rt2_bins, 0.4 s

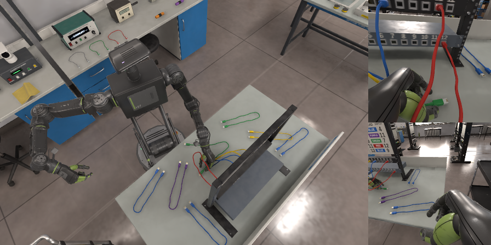R 330 -422 286, -12 63 -77, 98 18 0, 14, tips 15 26 124, 15 67 125, 6 44 74, -10 40 66, -22 39 60. L 524 164 39, 30 -57 -76, -89 -46 -1, 14, tips 14 -27 124, 15 -68 125, 6 -44 74, -10 -40 66, -21 -39 60. Base. Camera 859 -54 1322, -47 17 -87, 44 90 -6

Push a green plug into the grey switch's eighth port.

0 128 128 128 128 128 128 217 128 128 128 128 128 128 128 128 128 128 128 128 128 128 128 119 135 133 128 128 128 218 128 128 128 128 128 128 128 128 128 128 128 128 128 128 128 128 128 128
